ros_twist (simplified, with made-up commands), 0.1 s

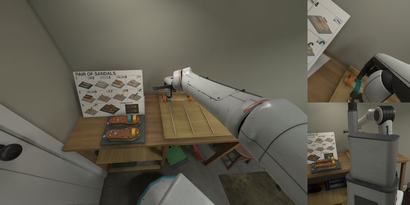R 435 493 918, 10 9 -99, 69 71 13, 28, tips 21 33 177, 21 101 178, 9 64 89, -14 60 80, -31 60 72. Base. Head 43 46. Camera -1 213 1386, 51 47 -72, 68 -73 0

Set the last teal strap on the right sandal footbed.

twist: {linear: {x: -0.235, y: 0.008, z: 0.003}, angular: {x: 0.00, y: 0.00, z: 0.00}}
gripper: {position: 0.013}
thumb: {thumb_x: 0.000, thumb_y: 0.000, thumb_z: 0.000}
index: {index_x: 0.000, index_y: 0.000, index_z: 0.000}
middle: {middle_x: 0.000, middle_y: 0.000, middle_z: 0.000}
ring: {ring_x: 0.000, ring_y: 0.000, ring_z: 0.000}
little: {little_x: 0.000, little_y: 0.000, little_z: 0.000}
cmd_vel: {linear: {x: 0.000, y: 0.000}, angular: {z: 0.00}}
head: {pan: 0.00, tilt: 0.00}
